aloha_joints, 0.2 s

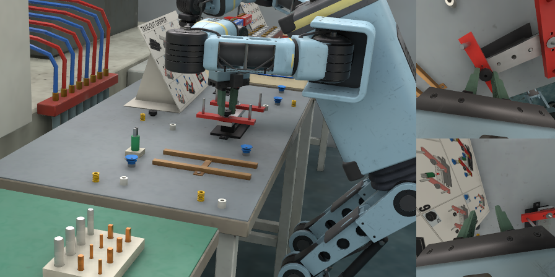R joints 138 34 -109 95 -75 81 -34, 541 -178 133, 0 0 -100, -100 -1 0, 42. L joints 120 23 -92 126 89 -88 62, 352 51 81, 0 0 -100, -65 -76 0, 27. Torso joints 368. Base. Camera -25 1723 581, 23 -92 -32, -96 -27 6
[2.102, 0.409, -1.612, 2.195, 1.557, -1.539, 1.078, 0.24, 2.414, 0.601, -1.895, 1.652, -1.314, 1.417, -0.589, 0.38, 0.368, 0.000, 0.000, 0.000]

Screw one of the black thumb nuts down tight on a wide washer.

[2.099, 0.410, -1.609, 2.196, 1.553, -1.542, 0.590, 0.12, 2.414, 0.601, -1.895, 1.652, -1.314, 1.417, -0.589, 0.38, 0.368, 0.000, 0.000, 0.000]
